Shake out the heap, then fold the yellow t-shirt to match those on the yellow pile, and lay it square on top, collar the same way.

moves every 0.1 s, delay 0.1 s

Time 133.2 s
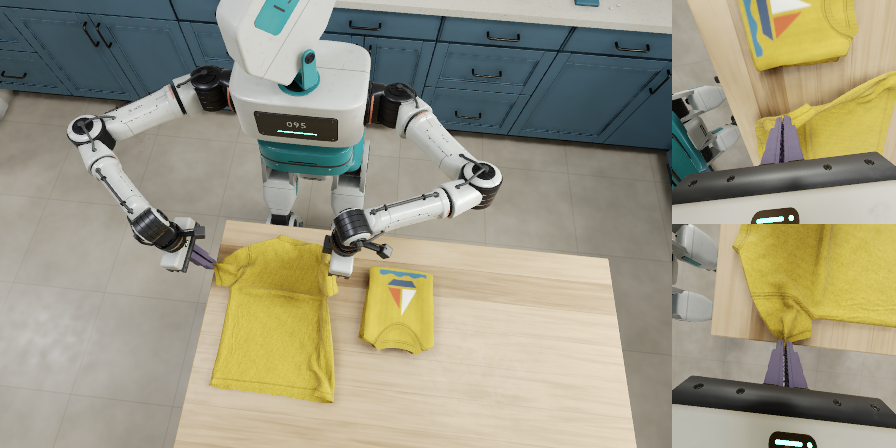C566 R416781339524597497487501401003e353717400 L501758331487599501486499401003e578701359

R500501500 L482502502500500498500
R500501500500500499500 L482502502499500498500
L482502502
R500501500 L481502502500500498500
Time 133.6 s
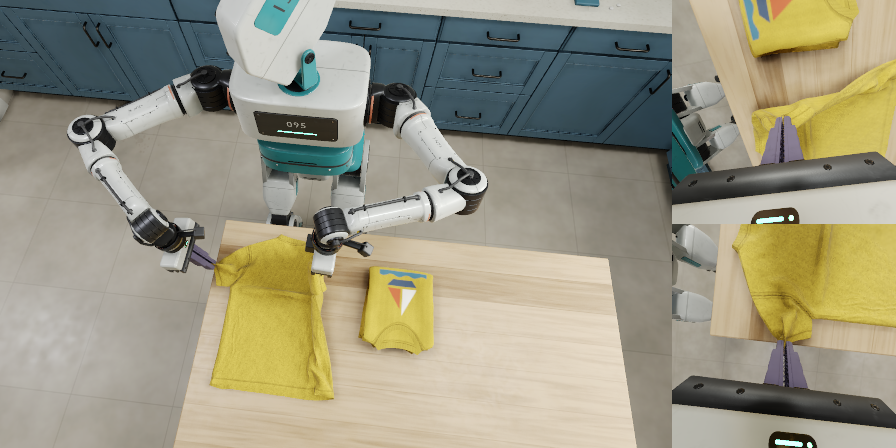C566 R416782339525597497487501401003e353717400 L492759332491600501486500401003e569700355

L482503502500500498500e478495494
L482504502500500498500e479495495
L483505502499500499500
L483507502499500499500
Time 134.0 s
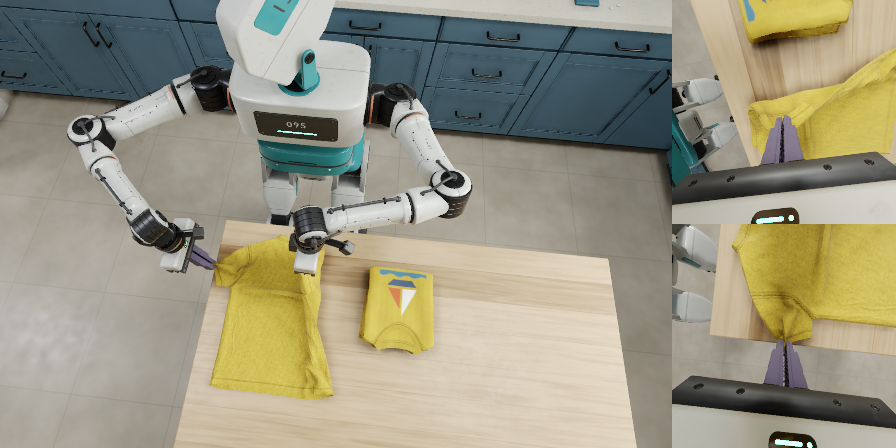C566 R416782339525597497487501401003e352717400 L485760332494600501486500401003e560699353

L483509501500500498500
L484510501
L485511501499500499500
L486511501499500499500
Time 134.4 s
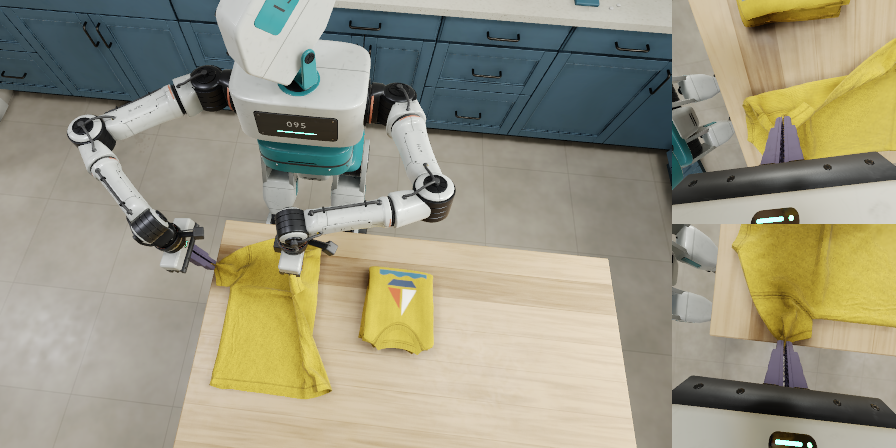C566 R416782339525597497487501401003e352717400 L477764333497600501486500401003e552700351

L486512501500500498500
L486513501500500498500
L486513501
L487513501
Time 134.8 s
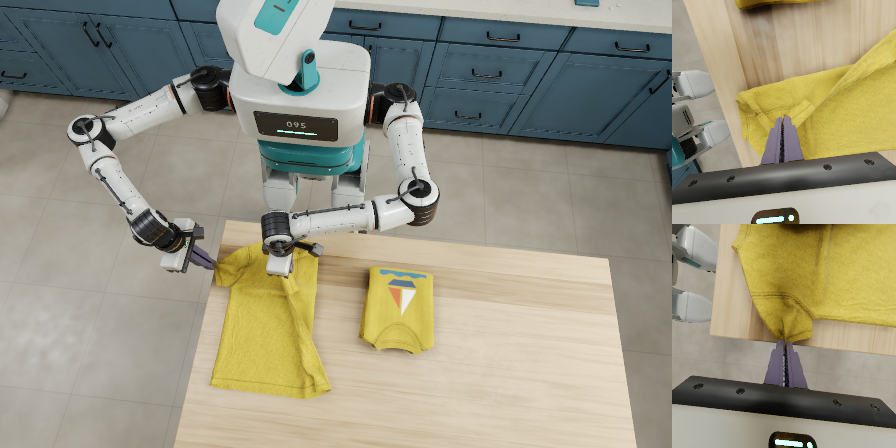C566 R416782339525597497487501401003e352717400 L470769333499600500486500401003e544702349

L488514500
L489515500
L492513500
L495510501
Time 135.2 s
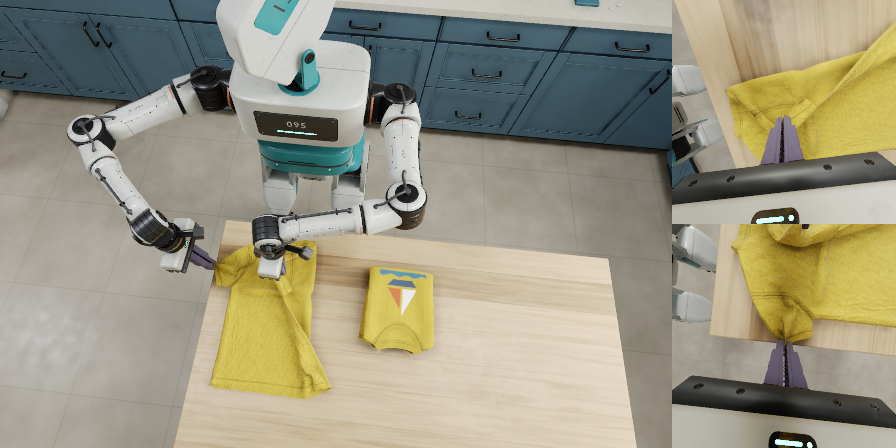C566 R416782339525597497487501401003e352717400 L465776333500600500486500401003e539705349

hold
L500501500
hold
hold
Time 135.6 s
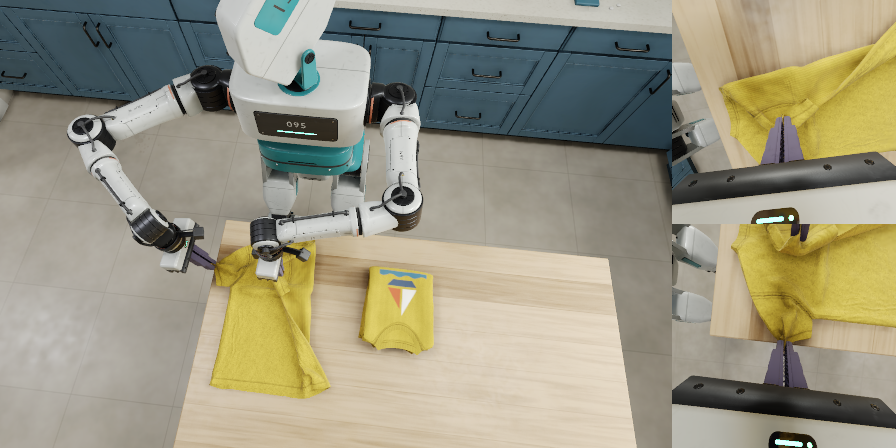C566 R416782339525597497487501401003e352717400 L464778334499600500486500401003e538706348

hold
L501497500500501498500
L502494499500502497500
L503491499500503496500e492490502
L504489500500504494500
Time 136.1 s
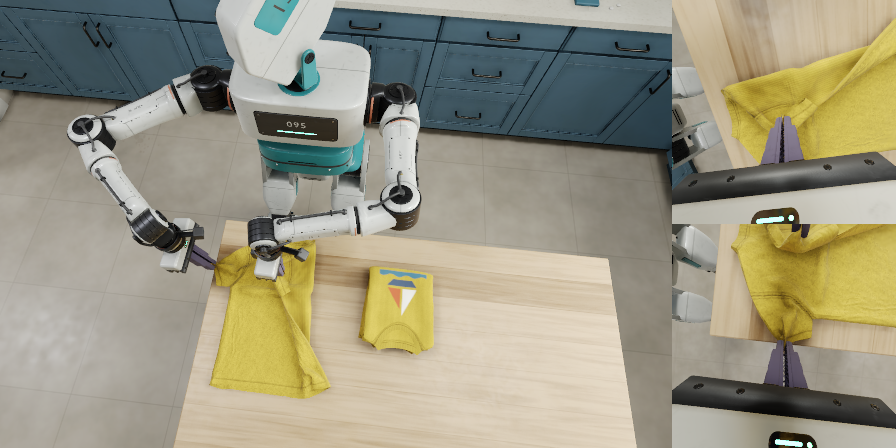C566 R416782339525597497487501401003e352717400 L464777333502600500485500401003e537706348

L505488500499505493500
L507489499499505493500
L509489498500505492500
L509489499500505490500
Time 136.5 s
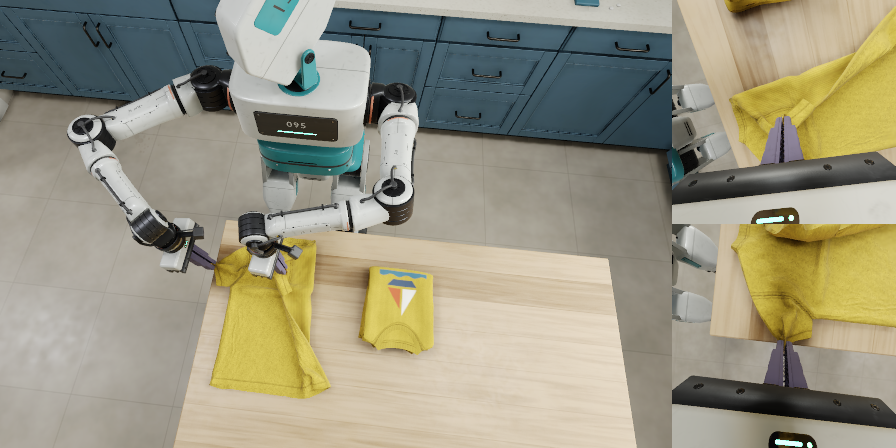C566 R416782339525597497487501401003e352717400 L467771333513599499477502403003e533701350

L510490499500506489500
L511491499500506490500
L510494499500505492500e491492504
L508496499500504494500e492490504
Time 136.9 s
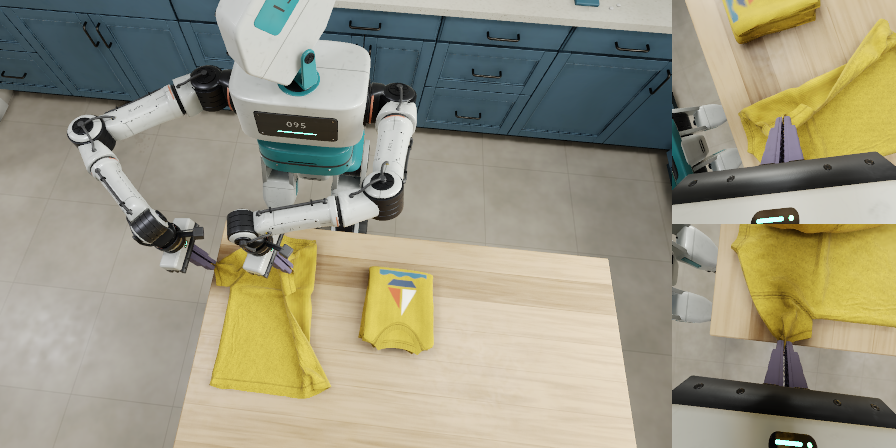C566 R416782339525597497487501401003e352717400 L472767333527596497470506405003e527698351

L504498499500502496500
hold
hold
hold
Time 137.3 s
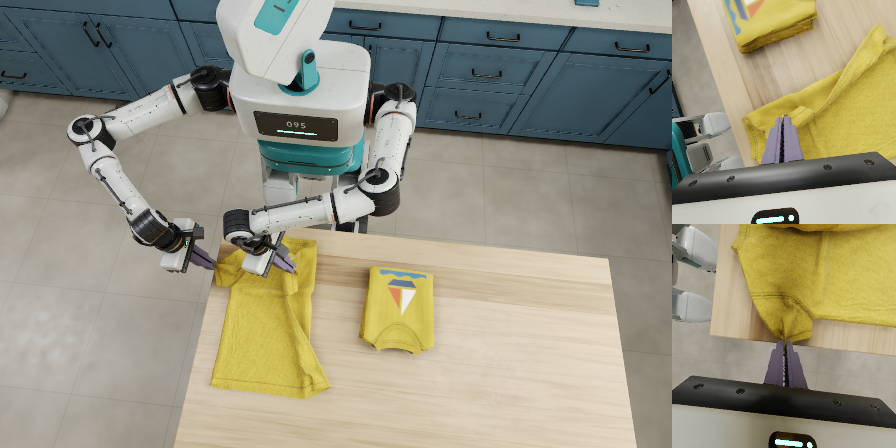C566 R416782339525597497487501401003e352717400 L473767332532595497468508406003e524696352

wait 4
L502497500500500501500
L505494500
R500500500499500499500 L508491500500499502500
L509489499501499502500e513490501
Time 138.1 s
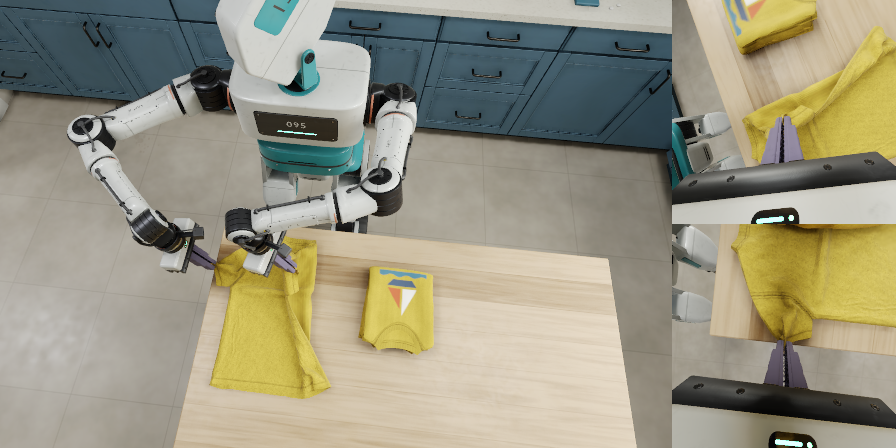C566 R416782339526597497487501401003e352717400 L474765332531595497468507406003e526695352

L510489499501499502500e514483504
L512490499500499502500
R501500501500500499500 L513491499500499502500
L514493499500499503500
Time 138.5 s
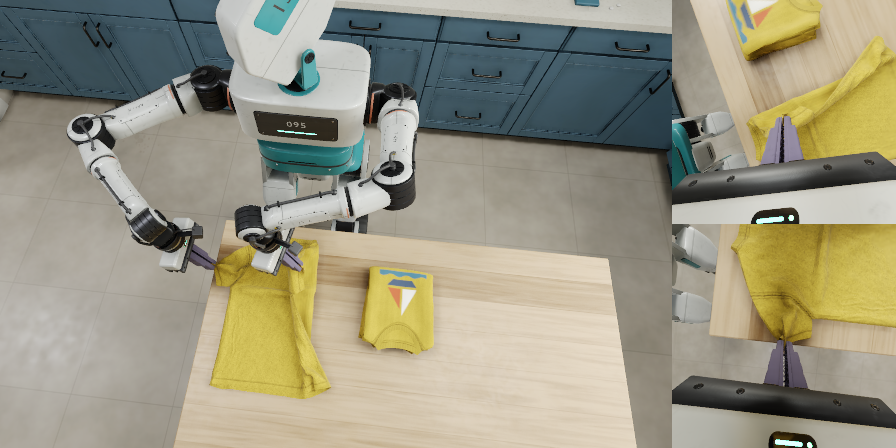C566 R416782339526596497487500401003e352717401 L479761332527596497469506405003e533690353

L514495499
R500499500500500499500 L515497499501499502500
L515499498501499502500
L515500498500499503500
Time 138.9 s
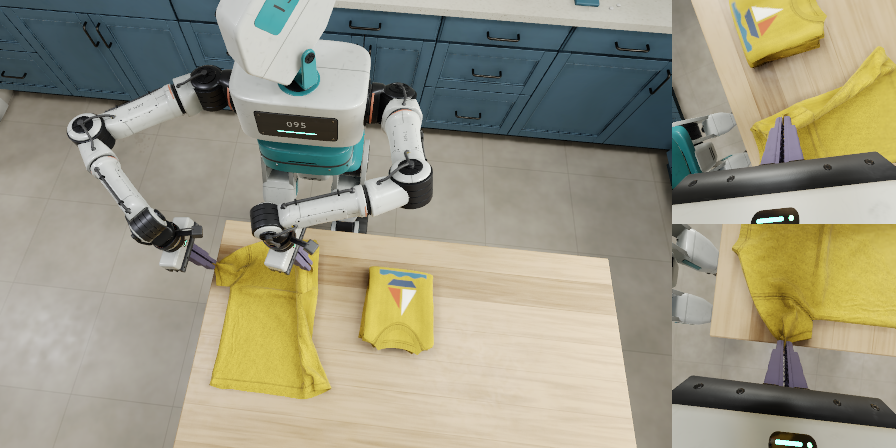C566 R416782340528596497487500401003e352717402 L485758332524597498470505405003e541689353

R500500500500500499500 L516501499
L516500499500500502500
L515500498501500502500
R500500499 L515501498501499502500
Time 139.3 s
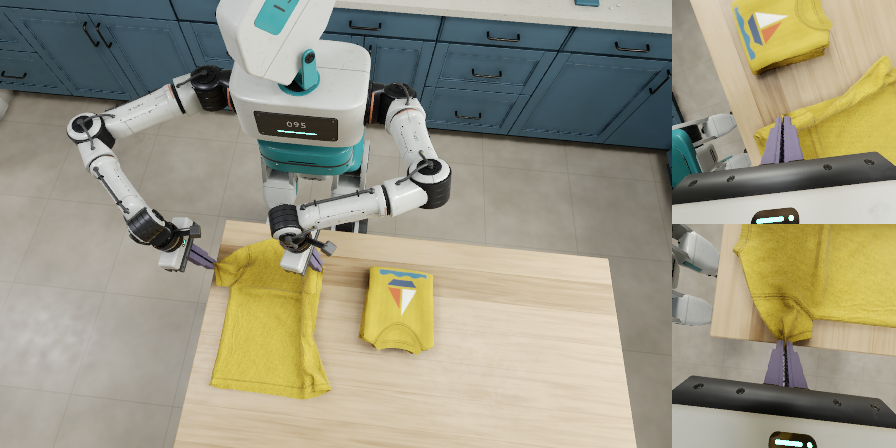C566 R416782340529596497487501401003e351718402 L492759331520598498471504404003e550689354

R500500499500500499500 L516501498500499502500
L516501499500499502500e519498505
R500500500500500499500 L515501499500499502500
R500500500500500498500 L512502498500499502500
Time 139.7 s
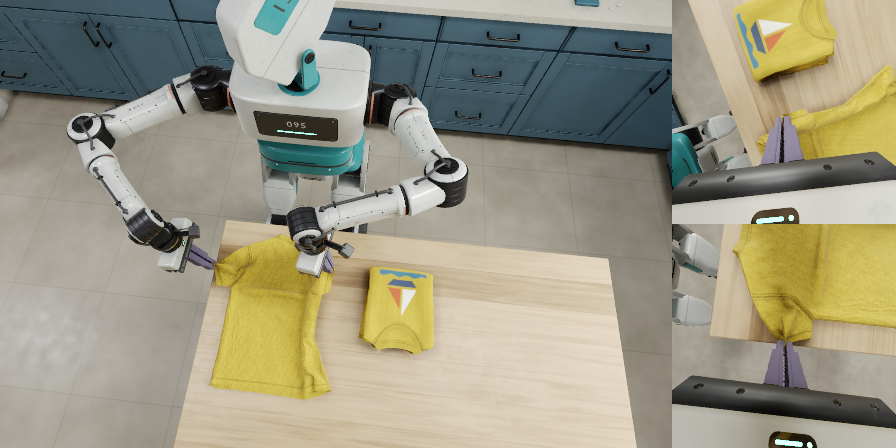C566 R416782339530595497487501401003e351718402 L498759330517599499472503404003e559689355

R500500500500500497500 L502504499500501499500
R500500500499500496500 L492505501500502496500
R499501500499500496500 L487506502499502494500
R499501501500500497500 L486506502499501495500
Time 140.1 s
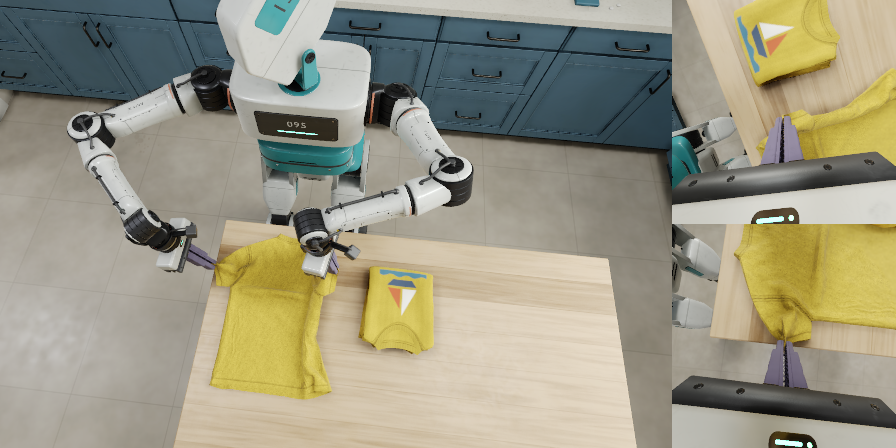C566 R416782339534594496487501401003e351718404 L500760330518598499471504404003e559690355

R500500500500500497500 L486506501500501496500
R500499500500500497500 L487506501500501496500
R500500500500500497500 L487506502499501496500
L486506502499500496500
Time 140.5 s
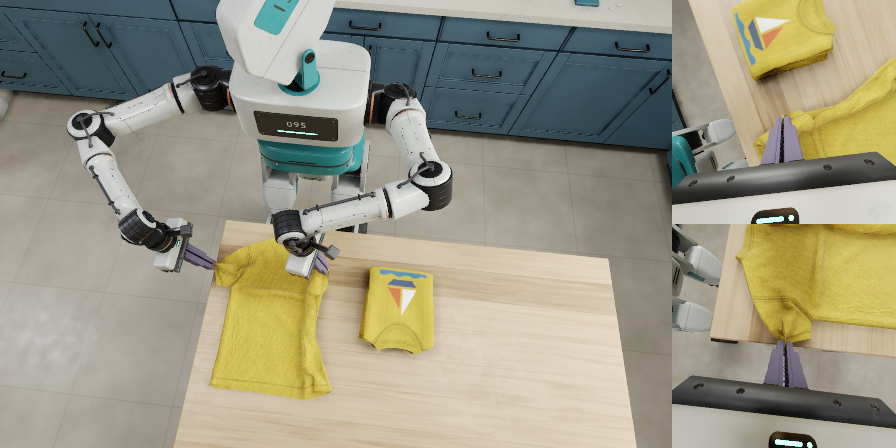C566 R416782339538592496487501401003e350719406 L494763331525597498470506405003e549690353

R501500500499500498500 L486506501500500496500
R500500500499500497500 L486507501500500497500
R500500500500500497500 L486507502499500497500
R500500500500500498500 L487506501499500496500
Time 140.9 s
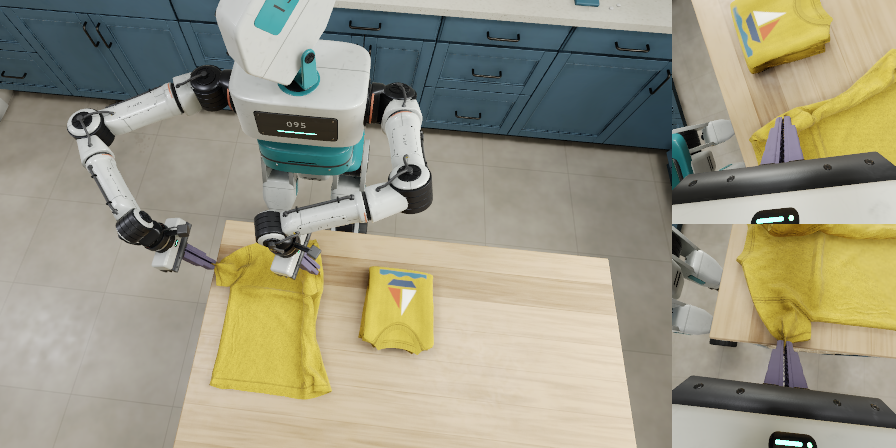C566 R416782339542591495487501401003e349720407 L488766331531595498470507405003e539692352

R500500500500500498500 L487507501499501496500
R500500500500500497500 L487507501499500497500
L487507501499500497500
R500500500500500498500 L487508501499499497500
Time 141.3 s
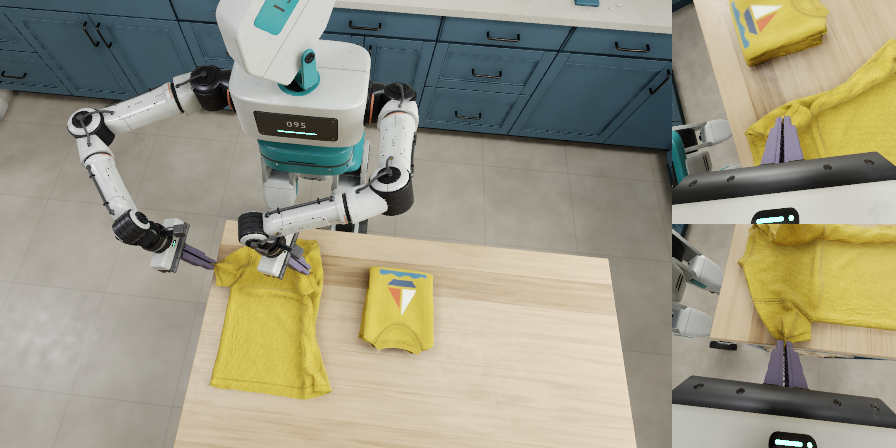C566 R416782339545589495487501401003e349720408 L482769332536593496471507405003e530694352

R500500500500500498500 L487508501
R500500500499500498500 L487508501499499498500
R500500500499500498500 L487509502499499498500
R499500500500500498500 L487509502499499498500e480504505
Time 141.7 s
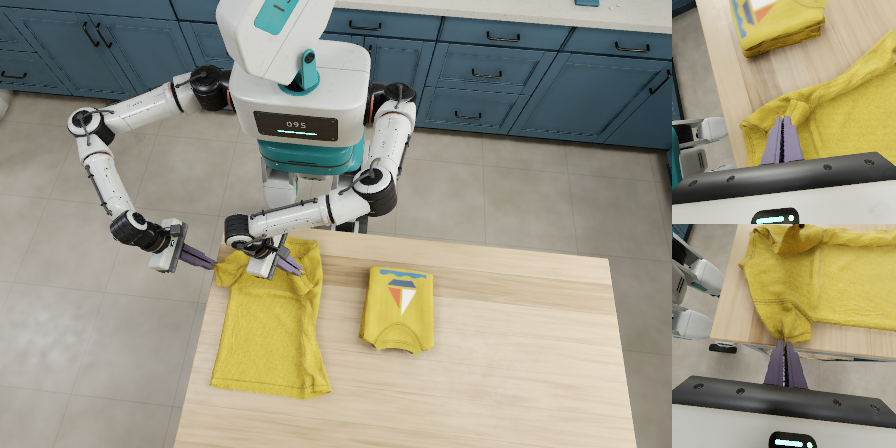C566 R416782339548588495487501401003e348721409 L476772332540592496473508404003e521697353

R499500500 L490507501499499498500
R500500501500500499500 L493505500
hold
hold
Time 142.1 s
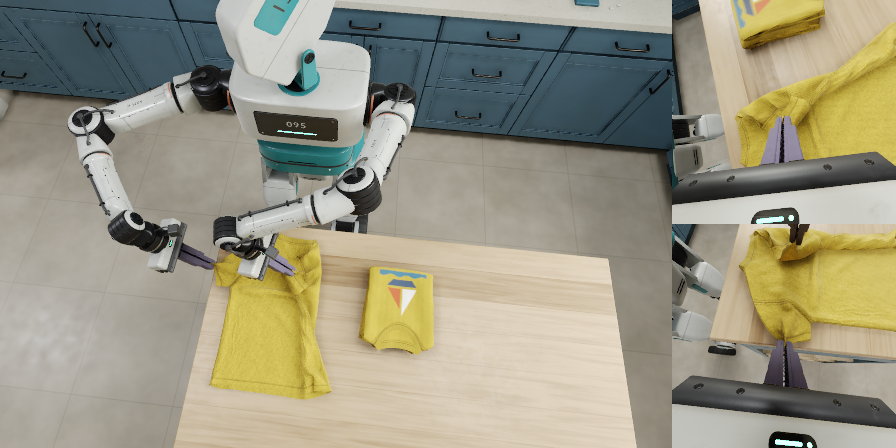C566 R416782339550587494487501401003e348721410 L472776333543590495474507404003e514699354

hold
hold
L497501500501500499517
L494503500501500499527
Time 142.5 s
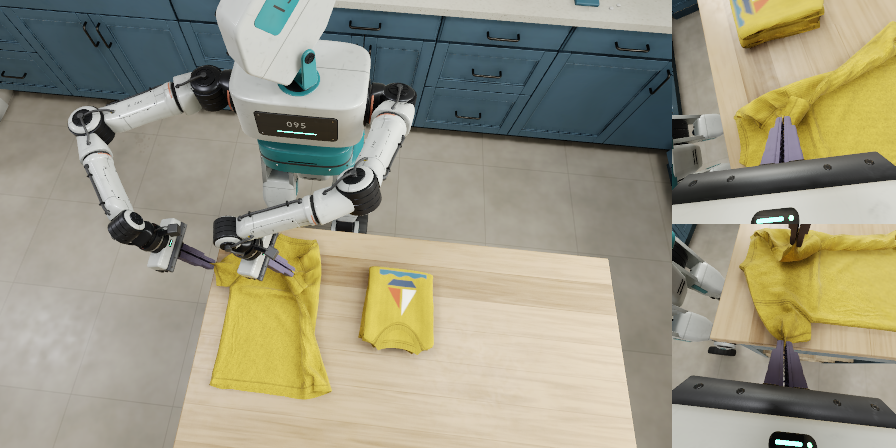C566 R416782339550586494487501401003e348721410 L472776333542590495474507404003e514699354

L493503501500500500500
L495501501
L496499501
L495497501
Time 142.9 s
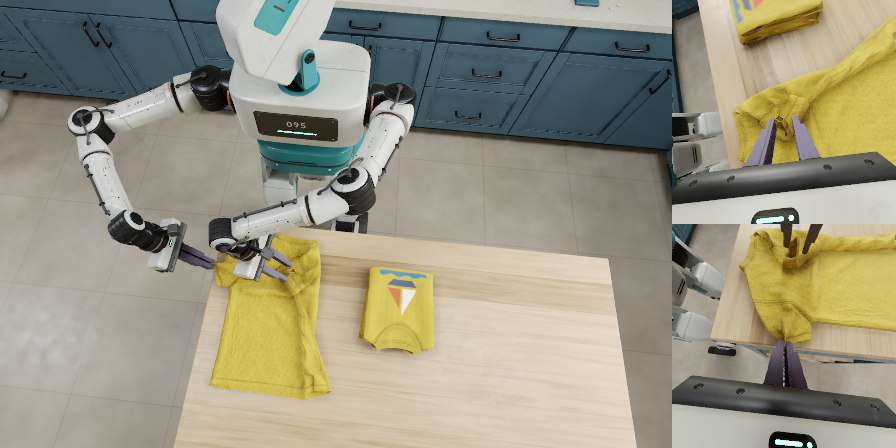C566 R416782340550586494487501401003e348721410 L469777333543590496474508404030e511700355

L492493501
L490488500
L490481500
L491477500
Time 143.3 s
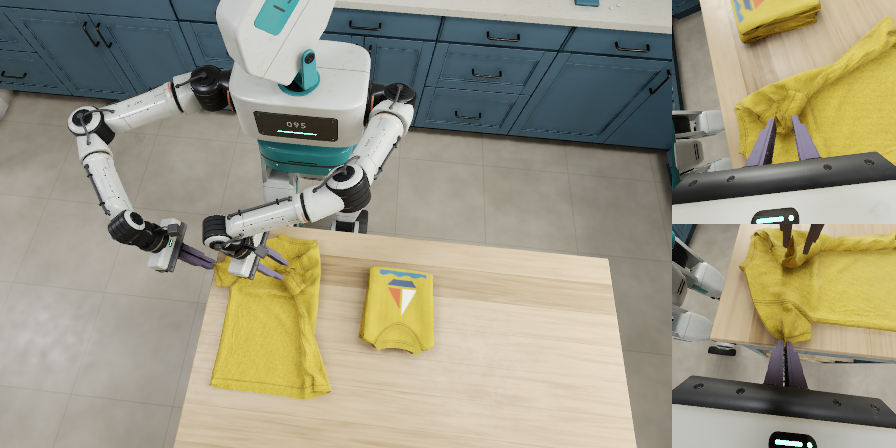C566 R416782339550586494487501401003e348721410 L466774333543590496474508404030e508700357

L495484499
hold
hold
hold
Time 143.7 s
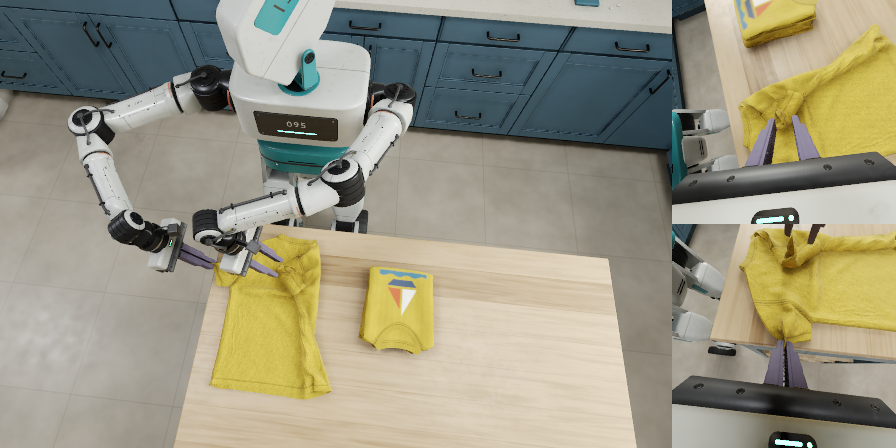C566 R416782339550586494487501401003e348721410 L464767333543590496474508404030e506698358

L502497496500503501500
L504493490500506503503
L507489484501509506500
L508487479501511507504
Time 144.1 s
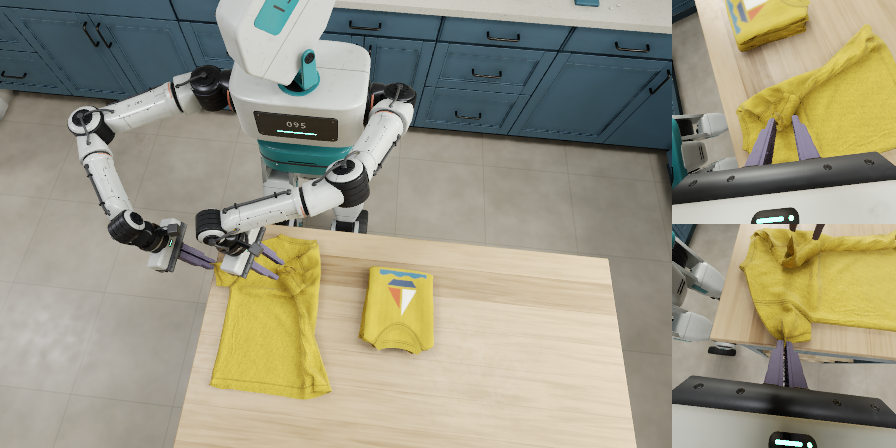C566 R416782339550586494487501401003e348721410 L465765330540592493468507406030e508696357

L509487477501512508500
L509488477501512508500e527490494
L510489477501512507500
L510490477501513507503
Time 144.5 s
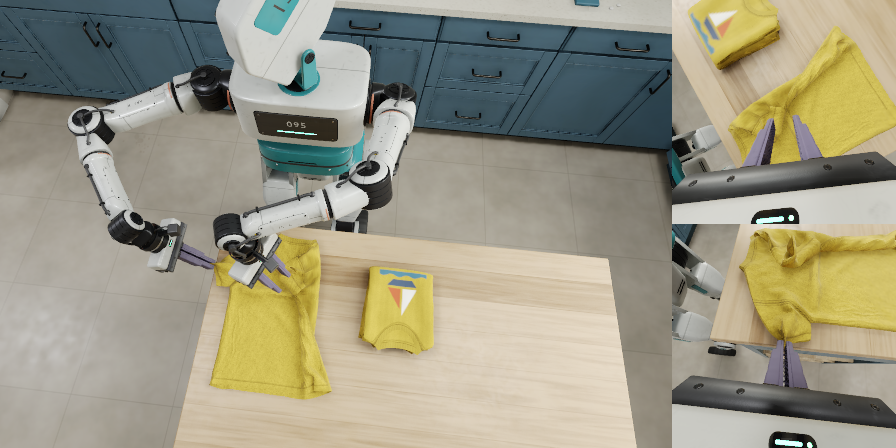C566 R416782339550586494487501401003e348721410 L468760321528595489453504412034e520692354

L510492477501513508500
L510493476501512508500
L510494476501512507500
L510495476501512508503
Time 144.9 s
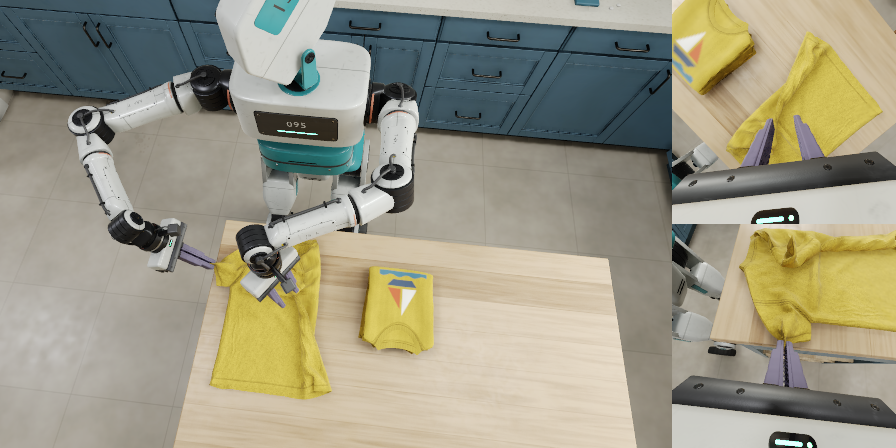C566 R416782339550586494487501401003e348721410 L474756310513598486435498424037e531692352

L510497475501512508500
L511499475500513507500
L510500475498513503500
L510500475496513499500e502500500
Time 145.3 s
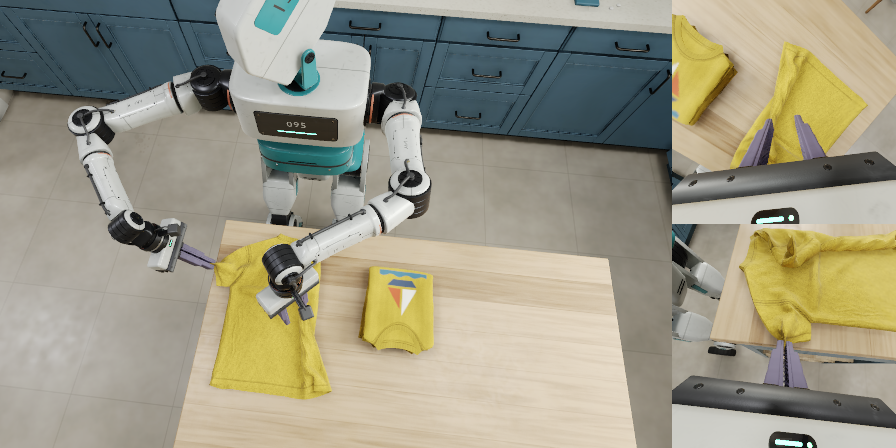C566 R416782339550586494487501401003e348721410 L478755300500599486423491436040e540695351

L510501475495513497500
L511502475494513496503
L512504474494514496500
L512504474495514497500
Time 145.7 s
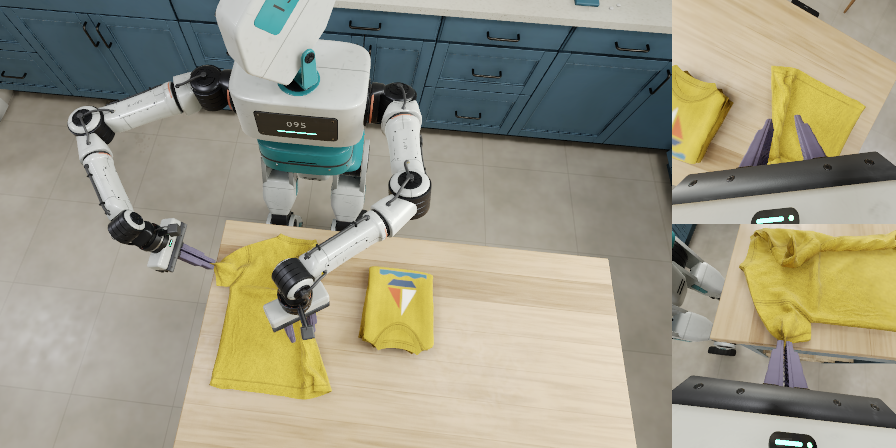C566 R416782340550586494487501401003e348721410 L483755289500598479412490454040e540696351

L512505473495513497500
L512506473495513497500
L512507473495514497500
L512508473494514497500
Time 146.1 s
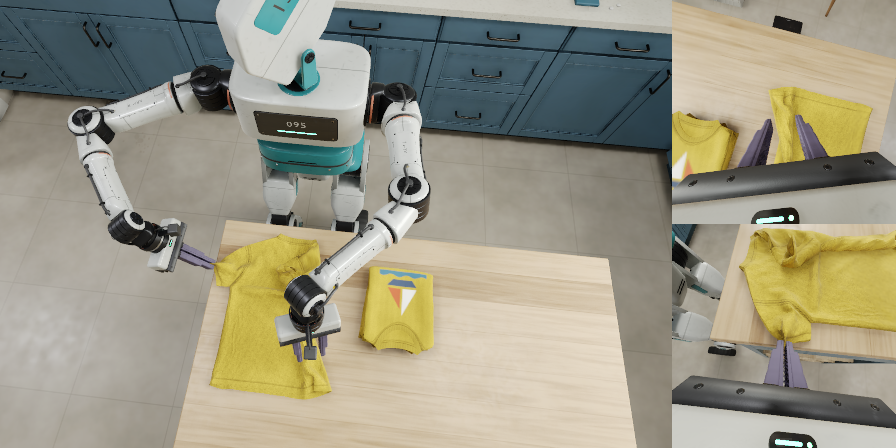C566 R416782339550586494487501401003e348721410 L489758276499596472403492477043e541699350

L512509473494513497503
L512510473495512497500
L509508478496510497500
L507507484496508498500
